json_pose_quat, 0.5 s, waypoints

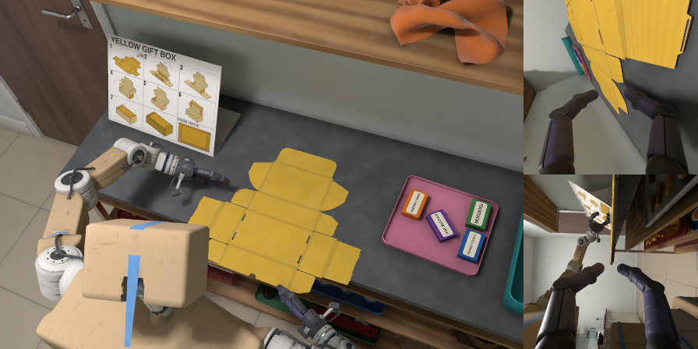R 286 -96 2, 43 90 0, 0 0 -100, 19, tips 0 -18 146, 0 17 147. L 525 193 46, 19 -89 -41, 19 45 -88, 38, tips 0 28 146, 0 -27 146. Base. Camera -177 -414 1397, 47 31 -83, 40 -91 -11
{"right": {"position": [0.286, -0.096, 0.002], "rotation": [0.691, -0.689, 0.157, -0.154], "gripper": 0.019, "thumb": [0.000, -0.018, 0.146], "index": [0.000, 0.017, 0.147]}, "left": {"position": [0.525, 0.193, 0.046], "rotation": [0.132, 0.027, 0.840, -0.526], "gripper": 0.038, "thumb": [0.000, 0.028, 0.146], "index": [0.000, -0.027, 0.146]}, "base": [0.000, 0.000, 0.000]}

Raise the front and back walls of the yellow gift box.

{"right": {"position": [0.306, -0.088, 0.002], "rotation": [0.690, -0.689, 0.157, -0.154], "gripper": 0.000, "thumb": [0.000, -0.007, 0.146], "index": [0.000, 0.006, 0.147]}}
